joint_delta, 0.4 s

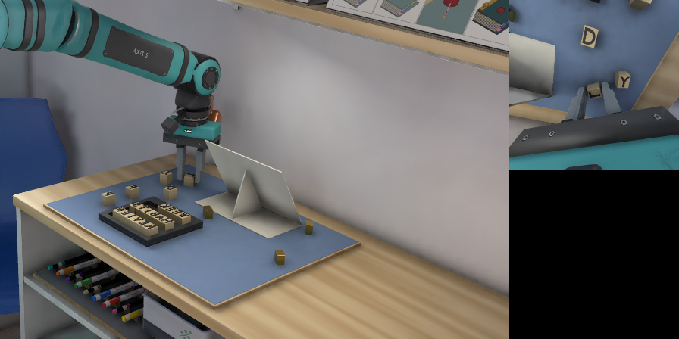R joints -2 14 98 0 68 -24, 778 29 813, 0 0 -100, -45 90 0, 29. Camera -392 -1174 1490, 70 61 -36, 68 -73 7

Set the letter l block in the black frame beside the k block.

R500500500500500500471
